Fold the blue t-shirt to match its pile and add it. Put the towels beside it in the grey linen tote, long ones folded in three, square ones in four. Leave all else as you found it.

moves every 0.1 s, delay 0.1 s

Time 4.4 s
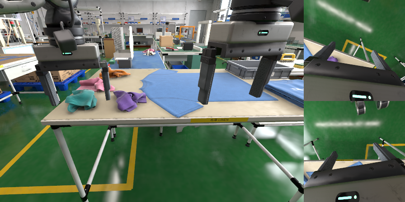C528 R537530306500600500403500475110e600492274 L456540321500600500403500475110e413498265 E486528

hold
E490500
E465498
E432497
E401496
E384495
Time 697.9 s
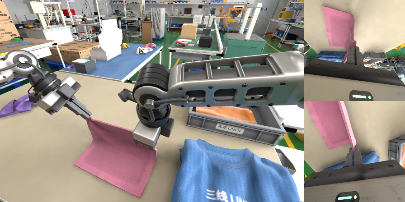C535 R499581311502595530540472587003e566515276 L446577332557582506524477594003e377538265 E520534

R493509489508501496500 L491509487508495497500
R493509490508501496500 L492510487507495497500e496523466
R493510489508501496500 L492510487507495497500e498523465
R494512488508501497500 L492512487507496497500e501520467
R495513488508501497500 L492514487506496498500e502518467
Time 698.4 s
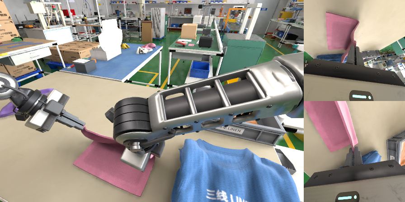C534 R496587305508590544540457581003e558513277 L442582325560577522514463592003e375550248 E520534

R495514488507500497500 L493515486506496498500
R494514488507500497500 L493515486506496498500
R494514488507501497500 L493515486506496497500
R494514488507501496500e481513503 L493516486506496497500
R495515489506501497500e486522504 L494517487506496498500
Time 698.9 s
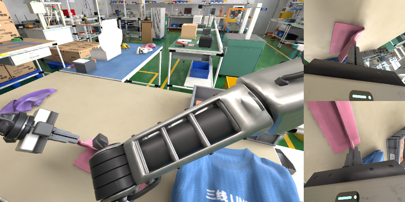C534 R493594299513582555538444574003e548517278 L438590318562571534506453588003e379557230 E520534

R496515491505501497500e488525503 L495519489505496499500e509506473
R497515492505501497500e489527503 L495520490504497498500e505497477
R496515492506501498500e492533502 L495520489505497498500e504491477
R496516491506500498500e496543501 L495520489505497498500e505493480
R497515491505500498500e498546499 L495518490504497498500e505495483
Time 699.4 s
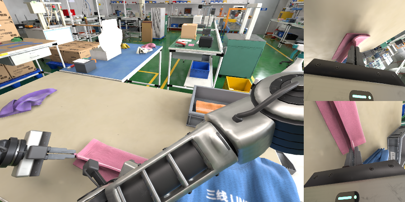C534 R490602294518575563536435567003e543534279 L435600312562565544498444583003e382557217 E520534

R498509494503501498500e499530498 L496512494503498499500e503496490
hold
hold
hold
hold
R502494504497500501500 L501492505497501502500e491488512
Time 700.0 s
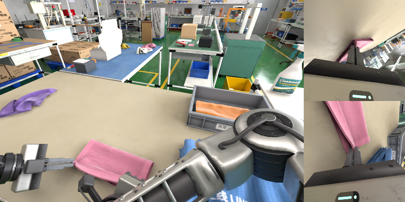C534 R489605292520573566535432564003e543542279 L434604309562562548496442581003e383556215 E520534

R504488508495499502500 L503485510495502502500e484477524
R505485510494499503500 L506481512495503503500
R504485509494499503500 L506481512495503502500
R504485509494500502500 L505481511495503502500
R504486510493500502500 L504482512495504502500
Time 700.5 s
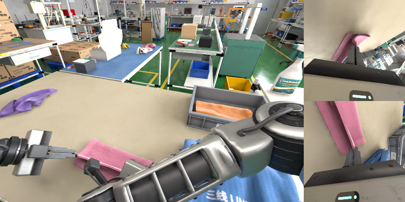C534 R491599296516579559537440571003e551537280 L437596314562568539502449586003e376547228 E520534

R505486511493499503500 L505483514494504503500
R506486512493499503500 L507484515494504503500
R506486513493499503500 L507486516494504503500
R506486513493499503500 L506486516494504503500
R506486513493499503500 L506486516494504503500
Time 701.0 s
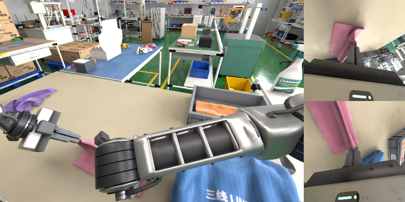C534 R494591302511587549539451578003e560534280 L440588322561575527511459590003e374542245 E520534

R506487513492500503500 L507487516494504503500
R505490513492500503500 L507490516494504503500
R506493514493499503500 L507494517493504503500
R506495514493499503500 L507496517494504502500
R506495514493499503500 L507497517494504503500
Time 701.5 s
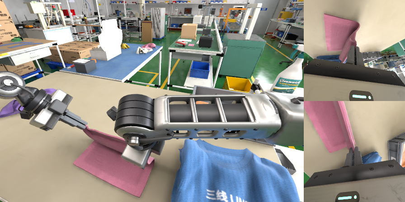C534 R497586309505593536540465585003e566533279 L443582331559580513519470593003e376537262 E520534

R506495513493499503500 L507497517494504503500
R505496511495499503500 L506498515495504502500
R500502501501500500500 L500502502501500500500
R495508489507501497500 L494506487506496498500
R492510482510501496500 L490508479509494497500e488515459
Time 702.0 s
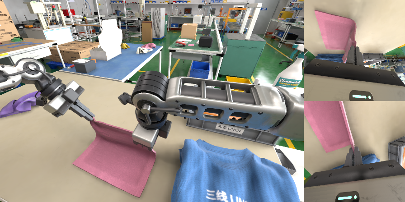C535 R498585313502595531540471587003e567533278 L445582336557582508523475594003e377535267 E520534

R493511483510502496500 L491509479509494496500e490516457
R494513485509502496500 L493511482508495496500e494515462
R494513486508501496500 L493513484507496497500e496510466
R494513486508500496500 L493514485506496498500
R495513487507501497500 L493514485506495498500
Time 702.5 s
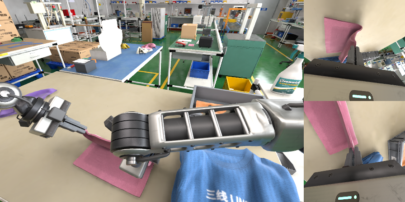C534 R495591305510588546539454580003e561534280 L441588326561576525513460591003e374542247 E520534

R495512487507501497500 L494514485507495497500
R495512487507501497500 L494514485507496497500
R495513488506501497500 L493516486505497498500
R495514490505501498500 L493518488504497498500e504508476
R495514490504500498500 L494518489504497498500e505508480
